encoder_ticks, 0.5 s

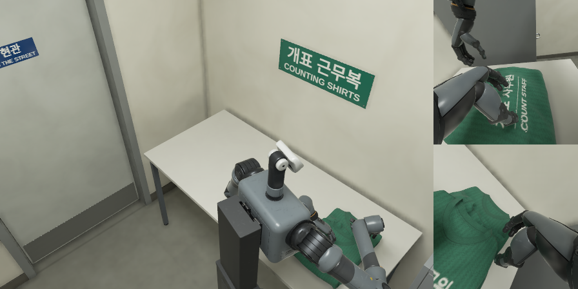R joints 32 52 -56 112 38 -61 38, 534 -125 147, -14 -6 -99, 89 43 -15, 55, tips 17 11 124, 27 82 125, 6 83 124, -16 83 121. L joints -3 31 -49 124 28 -53 15, 350 -30 108, -20 -29 -94, -71 70 -6, 66, tips 16 -5 124, 27 -87 125, 6 -88 125, -16 -88 121. Torso joints 793. Base. Camera -532 -728 1668, 33 68 -65, 89 -46 -4
2412,2638,1415,3317,2482,1350,2486,55,17,11,124,27,82,125,6,83,124,-16,83,121,2016,2401,1486,3454,2365,1440,2214,66,16,-5,124,27,-87,125,6,-88,125,-16,-88,121,793,0,0,2048

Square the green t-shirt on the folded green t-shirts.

2411,2638,1415,3318,2483,1349,2486,55,17,11,124,27,82,125,6,82,124,-16,83,121,2180,2418,1497,3418,2199,1165,2581,66,16,-5,124,27,-88,125,6,-88,125,-16,-88,121,792,0,0,2048
